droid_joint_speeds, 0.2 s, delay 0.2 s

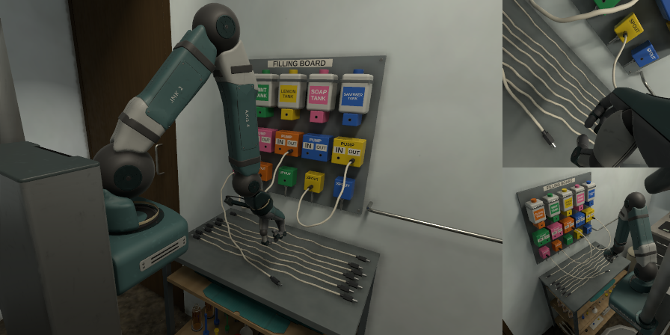R joints 27 30 143 -27 -18, 406 -169 140, -11 -15 -98, 97 -22 -7, 6, tips 17 32 107, 18 62 108, 7 44 74. Torso joints 803. Base. Camera -251 -489 591, 82 50 -28, 53 -85 3

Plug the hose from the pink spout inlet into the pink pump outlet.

[-0.05, 0.71, -0.29, -0.57, -0.23, 0.94, 0.000, 0.000, 0.000, 0.000, 0.000, 0.000, 0.000, 0.000, 0.000, 0.001, 0.000, 0.000, 0.00]
